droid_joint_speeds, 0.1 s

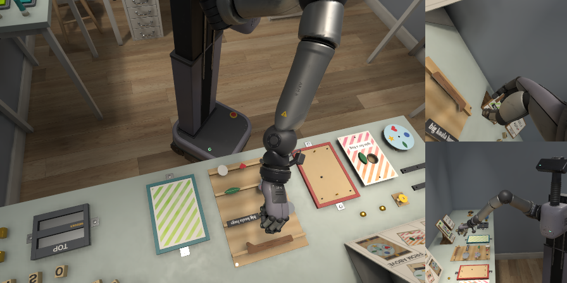R joints 125 6 -50 102 -11 14 35, 436 -556 944, -4 -37 -93, 64 -72 26, 15, tips 13 20 105, 13 58 105, 5 36 63, -8 34 55. Torso joints 758. Base. Camera 357 -728 1526, -21 43 -88, 86 51 5

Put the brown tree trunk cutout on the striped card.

[-0.64, -0.03, 0.09, -0.90, -0.02, -0.86, -0.09, 0.81, 0.000, 0.000, 0.000, 0.000, 0.000, 0.000, 0.000, 0.000, 0.000, 0.000, 0.000, 0.000, 0.000, 0.000, 0.000, 0.00]
